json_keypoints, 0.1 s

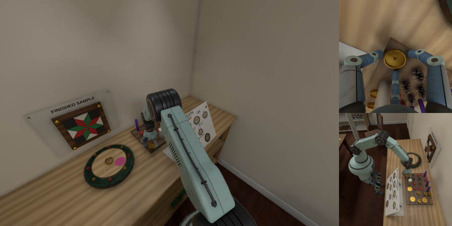R 549 -192 46, 0 0 -100, 100 -5 0, 64, tips 0 -40 146, 35 20 147, -35 20 147. Base. Camera 30 148 782, 56 -57 -60, -71 -70 0
{"arm": {"points": [548.3, -191.7, 166.1, 506.4, -189.5, 46.0, 590.7, -194.2, 46.2], "thumb": [0.0, -40.3, 146.2], "index": [34.9, 19.9, 146.6], "middle": [-34.8, 19.9, 146.6]}, "base": [0.0, 0.0, 0.000]}

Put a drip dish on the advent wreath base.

{"arm": {"points": [548.2, -191.7, 160.6, 506.3, -189.6, 40.5, 590.7, -194.2, 40.7], "thumb": [0.0, -40.5, 146.3], "index": [34.9, 20.0, 146.1], "middle": [-34.9, 20.0, 146.1]}, "base": [-0.2, 0.1, 0.000]}
